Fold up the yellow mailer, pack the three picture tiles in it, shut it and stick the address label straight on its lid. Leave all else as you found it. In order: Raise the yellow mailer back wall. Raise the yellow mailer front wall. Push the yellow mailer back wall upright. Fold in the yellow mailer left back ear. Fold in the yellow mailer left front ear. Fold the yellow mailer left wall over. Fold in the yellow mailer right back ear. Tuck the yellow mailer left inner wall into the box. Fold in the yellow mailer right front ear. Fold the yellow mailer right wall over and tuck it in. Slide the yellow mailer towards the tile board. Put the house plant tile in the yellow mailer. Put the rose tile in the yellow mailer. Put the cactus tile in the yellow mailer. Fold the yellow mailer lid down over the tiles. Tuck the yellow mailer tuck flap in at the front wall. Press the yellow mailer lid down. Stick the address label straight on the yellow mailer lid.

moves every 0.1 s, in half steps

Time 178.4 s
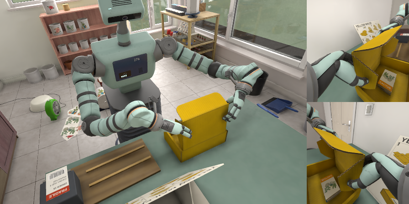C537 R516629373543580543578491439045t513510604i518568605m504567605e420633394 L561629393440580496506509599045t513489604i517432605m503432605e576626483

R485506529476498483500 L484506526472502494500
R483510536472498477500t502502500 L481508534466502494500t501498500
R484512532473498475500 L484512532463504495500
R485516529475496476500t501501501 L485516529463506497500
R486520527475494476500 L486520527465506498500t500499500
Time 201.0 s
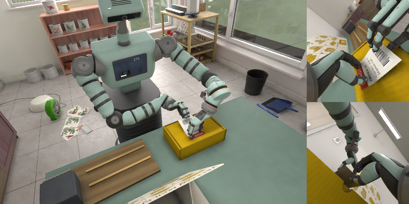C537 R525643406538534414514406469019t513523604i518555605m503555605e436652422 L533649388500600499584501555033t512484604i518439605m503438605e565630465

R498496506i500502500 Lt501498501
R498496506
R495496507 Lt501497501i500498501
R495494507t500502500
R495494509t500503500 Lm500498501
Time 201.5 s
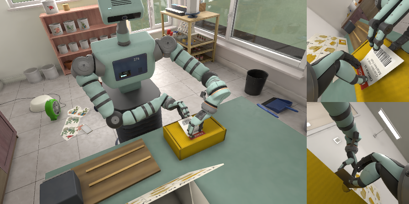C537 R525642407538534414514406469028t513516604i518556605m503557606e436653423 L533649388500600499584500555034t513484605i518437606m504438605e565630465

R495496509t500505500 Li500499500
R495496509 Lt501497499
R495494509t499505499
R497494509t499505499
R497494509 L499514502
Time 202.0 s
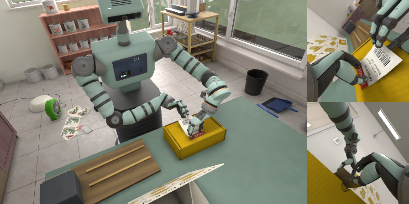C537 R524642409538534414514406469022t512522604i518557605m503557606e436654424 L533649388500600499584501555034t512484604i518437605m504438605e565630465

R495496507t500501500 Li500501500
R495496507e504496495
R495498509e505494491
R494498511e505494493
R494498511e504496495 Lm500498502
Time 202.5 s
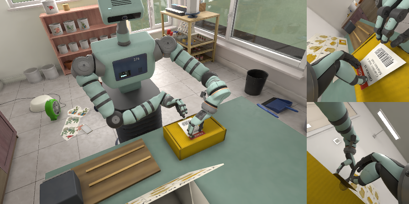C537 R523642411538534414514406469022t512522604i518557605m503557606e436653423 L533649388500600499584501555034t512484604i518437605m503438605e565630465

Re503496497
hold
Lt502496500i500501500
R498498499
hold
